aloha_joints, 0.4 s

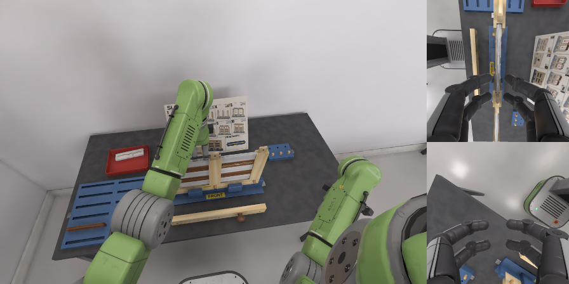R joints 46 -26 53 83 122 137 -45, 300 -463 919, -5 -11 -99, -58 82 -6, 25, tips 18 -20 131, 18 20 131, -18 20 130, -18 -20 131. L joints -27 9 70 34 118 149 -34, 524 -24 1058, 1 1 -100, 100 0 1, 20, tips 18 18 146, 18 -18 147, -18 -18 147, -18 18 147. Torso joints 799. Base. Head -9 52. Camera 107 -12 1639, 61 -9 -78, -15 -99 0
[-0.470, 0.160, 1.222, 0.594, 2.068, 2.594, -0.598, 0.16, 0.018, 0.018, 0.146, 0.018, -0.018, 0.147, -0.018, -0.018, 0.147, -0.018, 0.018, 0.147, 0.799, -0.461, 0.922, 1.453, 2.122, 2.388, -0.778, 0.20, 0.018, -0.020, 0.131, 0.018, 0.020, 0.131, -0.018, 0.020, 0.130, -0.018, -0.020, 0.131, 0.799, 0.000, 0.000, 0.000, -0.150, 0.900]

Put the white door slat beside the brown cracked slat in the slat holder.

[-0.620, 0.449, 0.956, 0.546, 2.101, 2.552, -0.414, 0.16, 0.018, 0.017, 0.146, 0.018, -0.018, 0.147, -0.018, -0.018, 0.147, -0.018, 0.018, 0.147, 0.799, -0.461, 0.922, 1.454, 2.122, 2.389, -0.778, 0.19, 0.018, -0.021, 0.130, 0.018, 0.020, 0.131, -0.018, 0.019, 0.131, -0.018, -0.020, 0.131, 0.799, 0.000, 0.000, 0.000, -0.150, 0.900]
